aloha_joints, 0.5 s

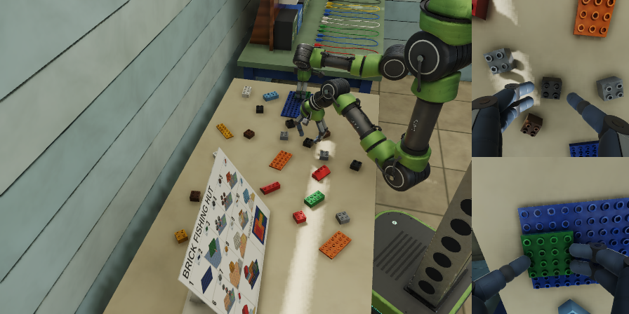R joints -22 41 49 -39 -84 -96, 684 -46 756, -1 2 -100, -51 86 2, 47, tips 0 -33 130, 12 31 130, -12 31 130. L joints -11 -8 123 -17 -78 -155, 454 182 787, 0 0 -100, 96 27 0, 45, tips 0 32 145, 12 -31 147, -12 -30 147. Torso joints 540. Base. Camera -234 1116 1724, 57 -47 -67, -66 -75 -4
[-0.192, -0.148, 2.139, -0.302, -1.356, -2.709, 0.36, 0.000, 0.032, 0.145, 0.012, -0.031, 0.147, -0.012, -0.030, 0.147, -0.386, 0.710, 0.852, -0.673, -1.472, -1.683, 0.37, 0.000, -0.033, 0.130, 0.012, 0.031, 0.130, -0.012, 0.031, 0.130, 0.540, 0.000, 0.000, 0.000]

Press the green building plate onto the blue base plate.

[-0.189, -0.139, 2.129, -0.300, -1.357, -2.712, 0.36, 0.000, 0.032, 0.145, 0.012, -0.031, 0.147, -0.012, -0.031, 0.147, -0.384, 0.741, 0.719, -0.681, -1.394, -1.623, 0.26, 0.000, -0.027, 0.128, 0.012, 0.027, 0.130, -0.012, 0.026, 0.129, 0.539, 0.000, 0.000, 0.000]
